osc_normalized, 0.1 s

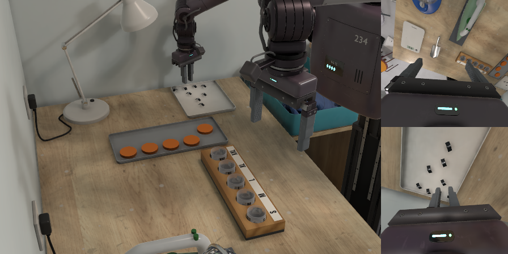R 118 -719 872, -1 1 -100, 99 10 0, 19. L 557 178 1269, 0 0 -100, 0 -100 0, 110. Base. Camera 1149 722 1774, -49 -68 -53, -81 59 -1

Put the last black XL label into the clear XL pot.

[-0.006, -0.005, -0.052, 0.002, 0.002, 0.175, 0.65, 0.000, 0.000, 0.000, 0.000, 0.000, 0.000, -1.00, 0.000, 0.000, 0.000]
